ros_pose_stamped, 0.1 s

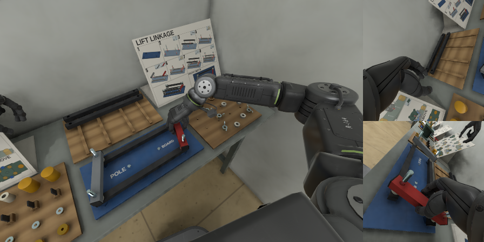R 466 -138 63, -1 1 -100, 7 100 1, 20, tips 12 22 104, 21 54 106, 5 55 105, -8 35 47, -18 35 43. L 516 289 223, 0 0 -100, -95 32 0, 27, tips 12 -19 105, 20 -59 105, 6 -59 106, -8 -34 55, -17 -32 50. Base. Head -20 50. Camera 126 -26 540, 60 -22 -77, -34 -94 0
right_pose: {position: {x: 0.4659, y: -0.1380, z: 0.0627}, orientation: {x: -0.036, y: -0.999, z: -0.006, w: 0.004}}
right_gripper: {position: 0.0201}
right_thumb: {thumb_x: 0.0124, thumb_y: 0.0218, thumb_z: 0.1043}
right_index: {index_x: 0.0205, index_y: 0.0544, index_z: 0.1055}
right_middle: {middle_x: 0.0051, middle_y: 0.0547, middle_z: 0.1054}
right_ring: {ring_x: -0.0085, ring_y: 0.0352, ring_z: 0.0473}
right_little: {little_x: -0.0182, little_y: 0.0348, little_z: 0.0427}
left_pose: {position: {x: 0.5158, y: 0.2890, z: 0.2233}, orientation: {x: 0.582, y: -0.813, z: 0.002, w: 0.000}}
left_gripper: {position: 0.0270}
left_thumb: {thumb_x: 0.0123, thumb_y: -0.0194, thumb_z: 0.1046}
left_index: {index_x: 0.0200, index_y: -0.0591, index_z: 0.1054}
left_middle: {middle_x: 0.0057, middle_y: -0.0588, middle_z: 0.1055}
left_ring: {ring_x: -0.0079, ring_y: -0.0341, ring_z: 0.0552}
left_little: {little_x: -0.0175, little_y: -0.0324, little_z: 0.0500}
base: {forward: 0.0000, left: 0.0000, turn_left: 0.000}
head: {pan: -0.352, tilt: 0.869}

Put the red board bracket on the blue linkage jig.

right_pose: {position: {x: 0.4656, y: -0.1380, z: 0.0626}, orientation: {x: -0.036, y: -0.999, z: -0.005, w: 0.003}}
right_gripper: {position: 0.0054}
right_thumb: {thumb_x: 0.0124, thumb_y: 0.0258, thumb_z: 0.1033}
right_index: {index_x: 0.0195, index_y: 0.0523, index_z: 0.1045}
right_middle: {middle_x: 0.0051, middle_y: 0.0526, middle_z: 0.1044}
right_ring: {ring_x: -0.0086, ring_y: 0.0354, ring_z: 0.0473}
right_little: {little_x: -0.0179, little_y: 0.0348, little_z: 0.0425}
left_pose: {position: {x: 0.5157, y: 0.2890, z: 0.2236}, orientation: {x: 0.582, y: -0.813, z: 0.002, w: 0.000}}
left_gripper: {position: 0.0268}
left_thumb: {thumb_x: 0.0125, thumb_y: -0.0192, thumb_z: 0.1046}
left_middle: {middle_x: 0.0057, middle_y: -0.0581, middle_z: 0.1055}
left_ring: {ring_x: -0.0079, ring_y: -0.0343, ring_z: 0.0547}
left_little: {little_x: -0.0173, little_y: -0.0323, little_z: 0.0500}
